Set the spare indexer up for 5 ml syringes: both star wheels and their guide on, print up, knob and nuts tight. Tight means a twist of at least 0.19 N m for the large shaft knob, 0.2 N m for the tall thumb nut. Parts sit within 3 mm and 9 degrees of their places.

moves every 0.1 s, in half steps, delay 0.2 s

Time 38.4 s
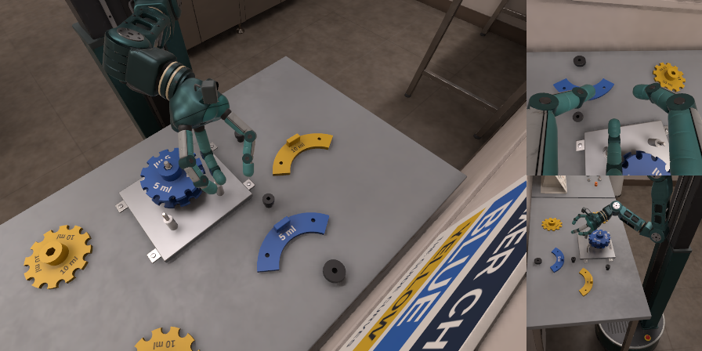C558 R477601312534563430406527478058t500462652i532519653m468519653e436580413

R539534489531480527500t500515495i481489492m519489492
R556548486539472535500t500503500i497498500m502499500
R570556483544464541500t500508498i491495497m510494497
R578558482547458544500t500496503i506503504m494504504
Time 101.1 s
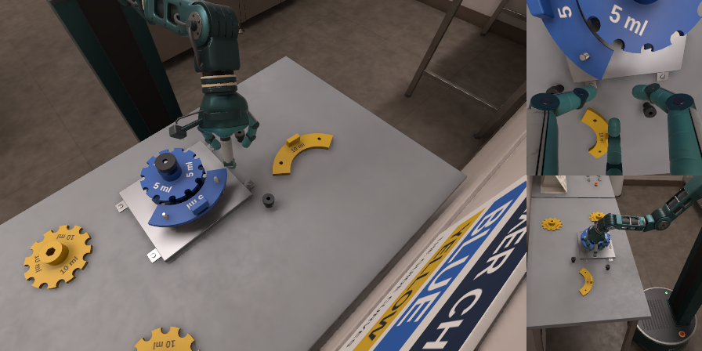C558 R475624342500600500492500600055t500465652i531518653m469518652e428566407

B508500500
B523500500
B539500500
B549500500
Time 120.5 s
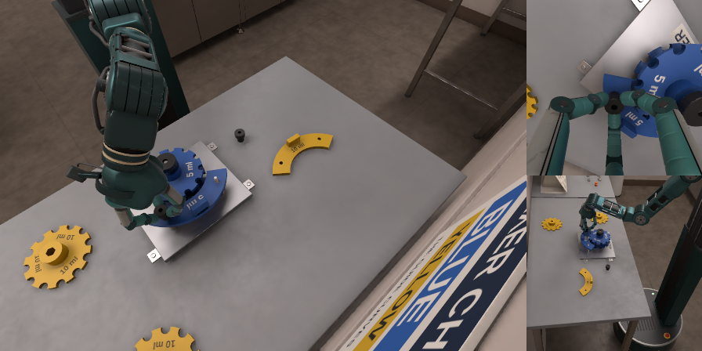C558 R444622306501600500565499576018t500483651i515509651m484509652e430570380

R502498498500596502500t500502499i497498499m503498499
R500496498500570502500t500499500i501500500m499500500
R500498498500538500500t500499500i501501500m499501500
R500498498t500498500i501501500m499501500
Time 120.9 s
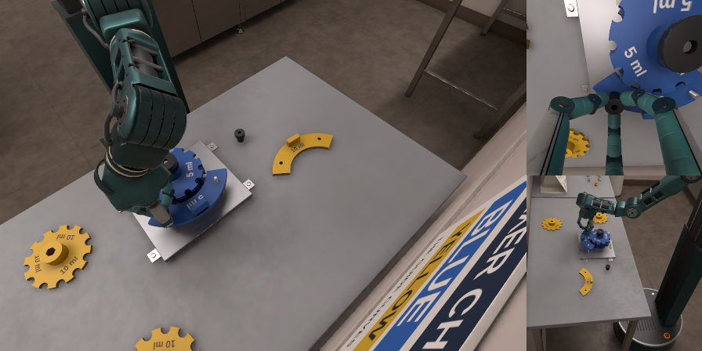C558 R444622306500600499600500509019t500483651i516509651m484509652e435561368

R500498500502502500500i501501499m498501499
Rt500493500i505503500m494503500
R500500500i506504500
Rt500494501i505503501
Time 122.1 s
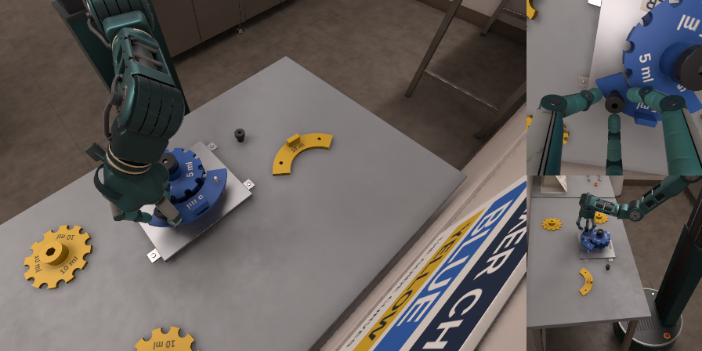C558 R444622306500600501585499553039t500473652i524514652m476514652e432567375

R498502500498390500500t500506498i493496497m507496498
R498500500498406498500t500501500i499499500m501500500
R498500498498442498500t500499500i497498500m502499500
R500500498500502500500t500498501i502501501m502499501
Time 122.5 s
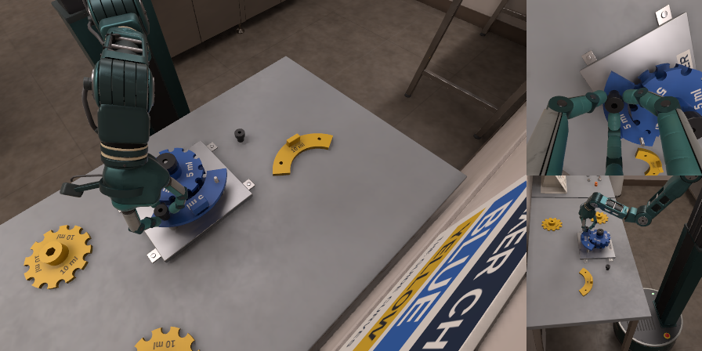C558 R444622306500600501519500598024t500480652i518510652m482510652e426573385

R500502502502556500500t500499500
R502500502500592500500t500507497i491495496m508495496
R500500500500610500500t500520491i476486486m522487486
R499498496500616502500t500529483i466480473m533481473
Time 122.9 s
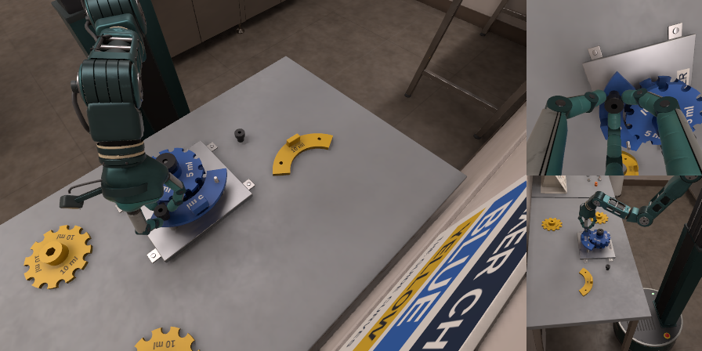C558 R444622306500600500512500599025t500478652i519511652m483510653e425574385

R499498496500618502500t500530482i467481473m534480472
R499498496500618502500t500528483i469482475m532481474
R497496496500610502500t500518491i480488487m521488487
R497496496500594502500t500503499i496498499m504498499
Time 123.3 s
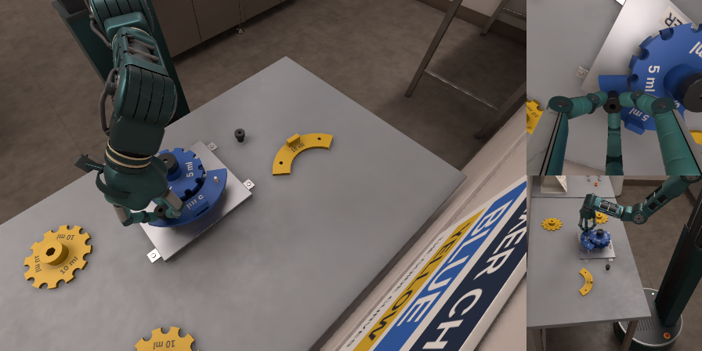C558 R444622306501600500580499560017t500481651i513508650m486508651e432568377

R495496497500560502500t500499500i501500500m499500500
R496498499502500500500t500499500i501500500m499501500
R496498499502444500500t500498499i501500499m499501499
R498500500502406500500t500498500i501500499m498501500
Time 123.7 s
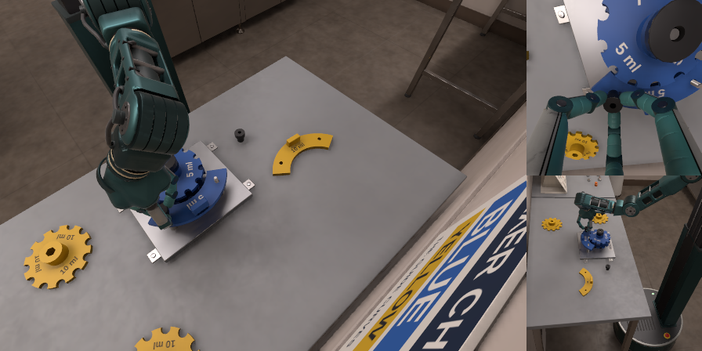C558 R445622306500600499600500500021t500480652i515509651m484509652e436559367

R498500502500390500500t500494500i505503499m494503500
R496500503500384500500t500495501i506503500m494504501
R496500503500384500500t500503501i503502501m502499501
R498500500500384498500i503502502m502499501
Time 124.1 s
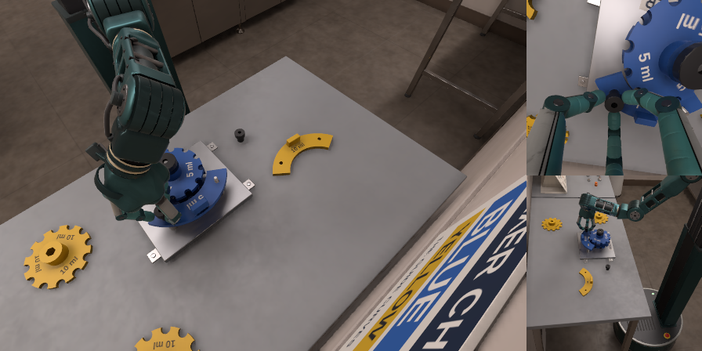C558 R444622306500600500585500553028t500476652i519511651m482511651e433567375

R500500500498390498500i502501501m504498500
R500500498498406498500t500505500m504497500
R500500500498442500500t500507497i491495497m508495496
R498500500500502500500t500517491i477486488m522488487
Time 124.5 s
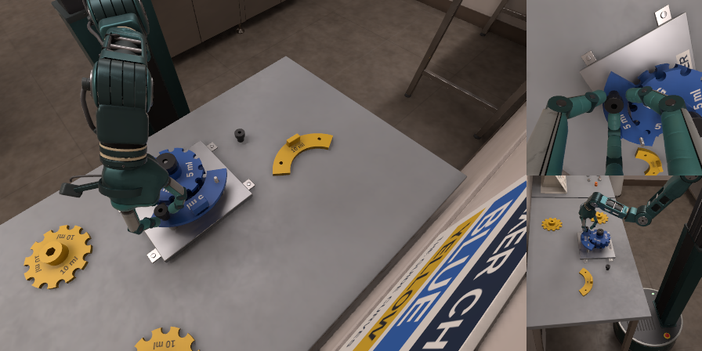C558 R444622306500600501519499598030t500479653i523514652m481511652e425573385

R498502502500556500500t500526484i466480477m533481474
R498500502502594500500t500527482i469482477m535480471
R498498502500610500500t500526483i470483477m533481472
R498498502500616502500t500526483m533481473
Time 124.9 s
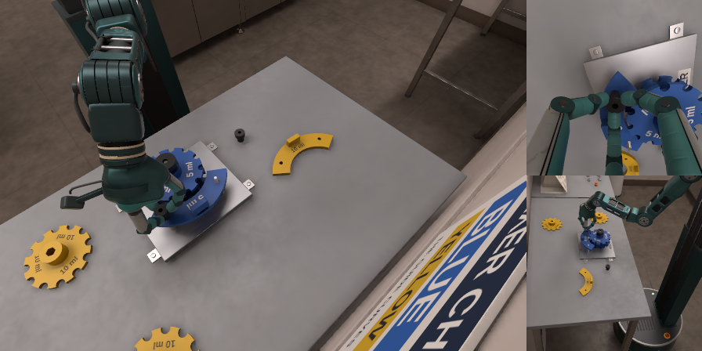C558 R444622306500600500512500599018t500484651i516509649m485509651e425574385

R498498502500618502500i469482476
R500498502500618502500m533481472
R500498502500610502500t500516491i480488488m522487486
R500498502500594502500t500503499i496498499m504498499
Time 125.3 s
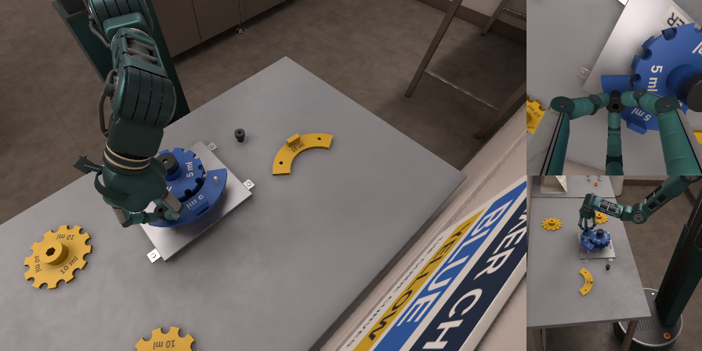C558 R444622306501600500580499560017t500484650i516509649m485508651e432568377

R500498502502558500500t500499500i501500500m499500500
R500498502502498500500t500499500m499500500
R500500502500444500500t500499499i501501499m499500499
R502500502500406500500t500498499i502501499m499501499
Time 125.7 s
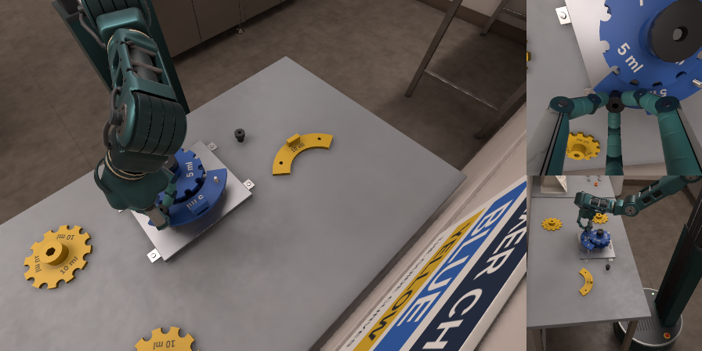C558 R444622306500600499600500500021t500482651i517510650m484509652e436559367

R500500502500390500500t500494500i505503501m495503500
R498498500500386500500t500492501i507504502m494504500
R498500500500384500500t500495502i501501503m501499501
R500500500500384498500t500497501i494496502m502499501
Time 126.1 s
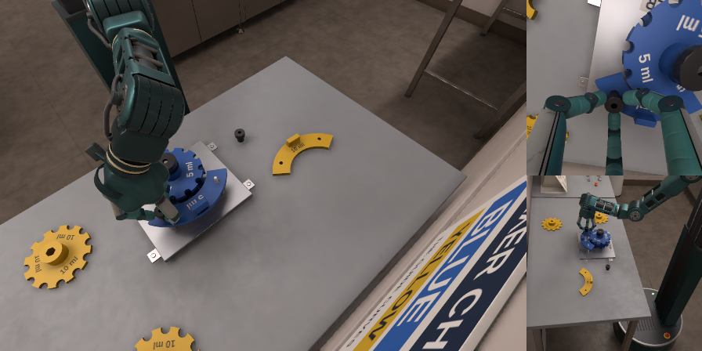C558 R444622306500600501585500553027t500479651i520511650m482511651e432567376

R498500500498390498500t500498501i492495501m504498501
R498500498498406498500i496498500m504498500
R498500498498442500500i496498500m504498500
R500500500500502500500t500507498i492496497m507496497
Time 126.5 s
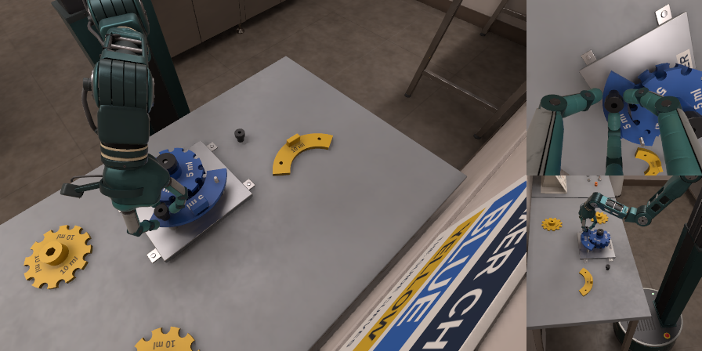C558 R444622306500600501519499598030t500473652i518511653m481511652e426573385

R500500502500556500500t500518493i479488488m520488488
R500500500500592500500t500527486i468482475m532482475
R502500498500610500500t500525485i465480469m536479470
R502498498500616500500
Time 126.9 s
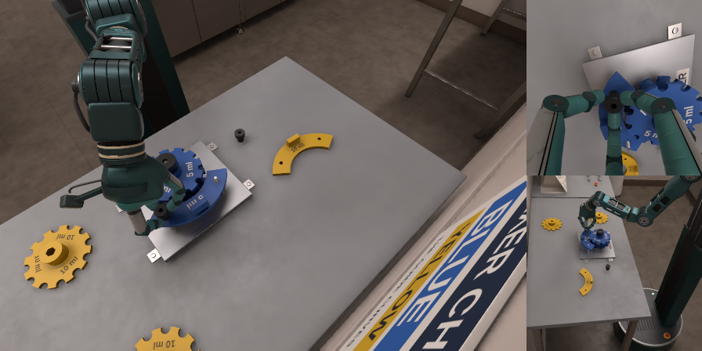C558 R444622306500600500512500599020t500480650i514508652m484509652e425574385

R502498498498618500500t500522487i466481471
R502496498500618502500
R501496496500612502500t500514493i478487485m524486485
R499496496500596502500t500502499i496498498m505497498
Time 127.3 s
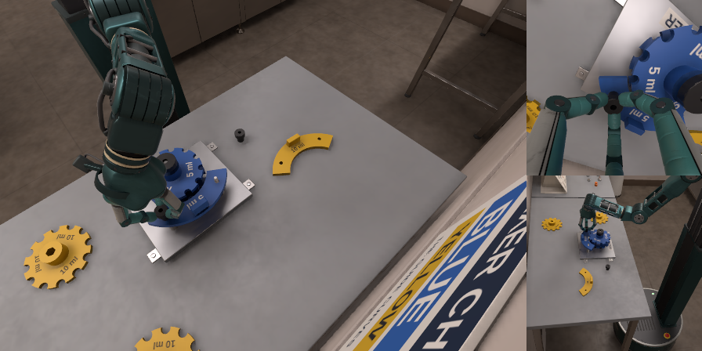C558 R444622306501600500580499560018t500482649i513508651m484509651e431568377

R499496496500570502500t500499500i501500500m499500500
R498496498500538502500t500499500m499501500
Rt500499500i500500499m499501500
Rt500498500i500500499m498501500
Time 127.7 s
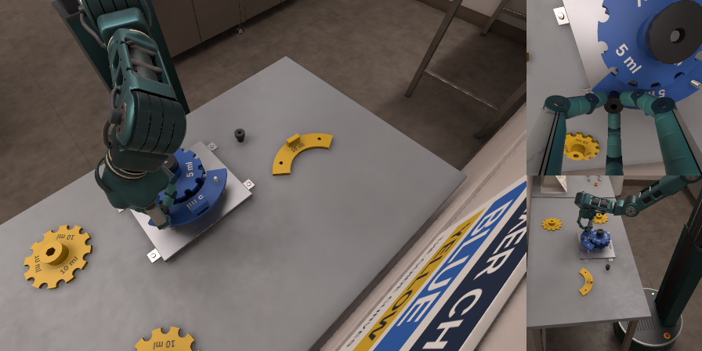C558 R444622306500600499600500498021t500480650i515509652m483510652e436559367

Rt500497500i501501499m498501500
Rt500499500
Rt500501500
R500500500502486500500t500502500
R502500500502458500500
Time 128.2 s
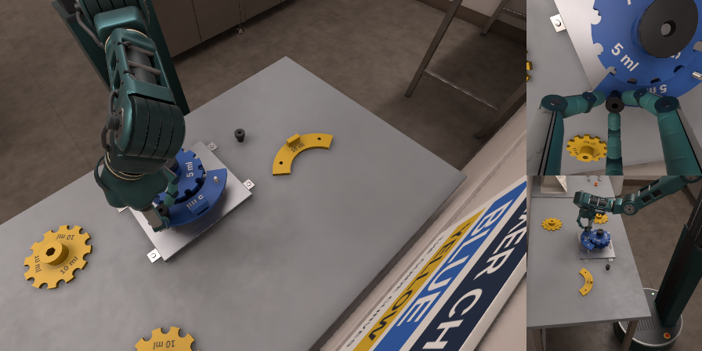C558 R444622306500600499600500492027t500478650i518510651m481511652e436558366

R502502500500428500500
R500502502500404500500
R498500502500392498500t500499500i501501500m498501499
R498500500500386498500
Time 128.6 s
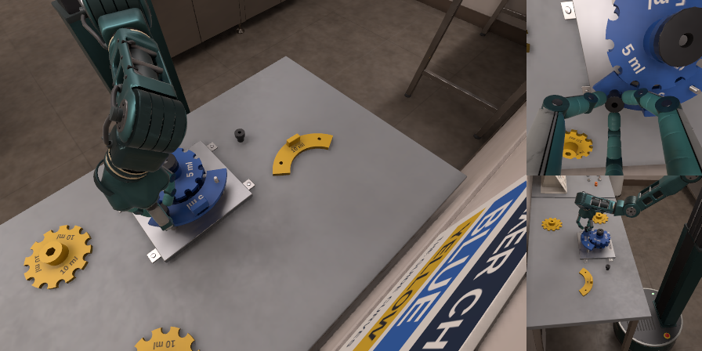C558 R444622306500600500599500512026t500479649i518510651m480511652e435562370

R498500500498384500500t500494503i498499502m503498501
R498500500498384500500t500494503i498499501m502499501
R498500500498392500500i497498501m503498501
R500500500500408498500i497498500m504498500
